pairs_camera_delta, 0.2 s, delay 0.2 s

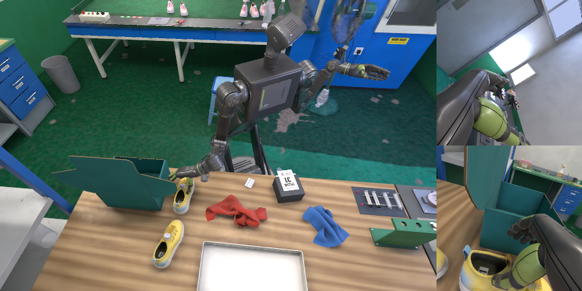R -182 200 1037, -34 82 46, -93 -36 -5, 74, tips 15 4 125, 21 92 126, 4 93 125, -12 90 122, -27 91 109. L 784 -349 1105, 21 65 -73, -97 20 -11, 96, tips 15 12 123, 21 -106 124, 4 -106 125, -13 -107 122, -28 -104 102. Base. Camera 1045, 0 -63 -77

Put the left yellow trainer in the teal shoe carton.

R: position x=+6 y=+30 z=+33 rotation rx=+0.0 ry=+0.4 rz=+0.4 grip=-12 thumb thumb_x=+0 thumb_y=+5 thumb_z=+0 index index_x=+0 index_y=-7 index_z=+0 middle middle_x=+0 middle_y=-9 middle_z=+0 ring ring_x=+0 ring_y=-8 ring_z=+0 little little_x=+0 little_y=-5 little_z=+1 | L: position x=+0 y=+0 z=+0 rotation rx=+0.1 ry=+0.0 rz=+0.0
